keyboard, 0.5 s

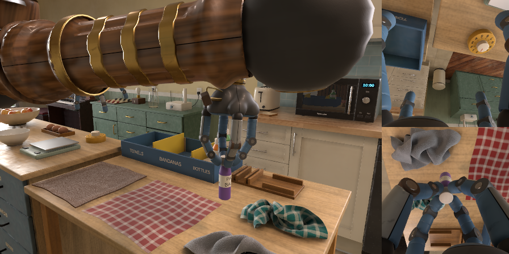R 86 228 638, -7 99 -11, -13 9 99, 18, tips 0 -18 178, 20 0 179, 0 20 179, -18 0 178. L -411 168 1271, 10 97 24, -92 18 -36, 195, tips 0 110 179, 110 0 179, 0 -110 179, -110 0 179. Base. Camera 437, 0 23 97, 100 0 0

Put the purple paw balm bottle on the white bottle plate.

R> a3 w85 x15
